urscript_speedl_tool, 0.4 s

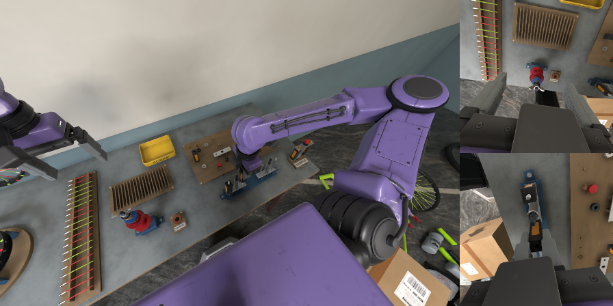R 52 492 264, 0 100 -1, -48 1 88, 21. L -357 307 186, 0 100 0, 89 0 45, 94. Base. Head -27 55. Camera 620, 0 82 58, 100 0 0

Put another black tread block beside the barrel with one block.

speedl(in_tool([0.000, 0.001, 0.059, 0.00, 0.00, 0.00]), a=5) # right
rq_move(226) # right
speedl(in_tool([0.000, 0.000, 0.000, 0.00, 0.00, 0.00]), a=5) # left
rq_move(0) # left
set_base([0.000, 0.000, 0.000])
set_head([0.00, 0.00])
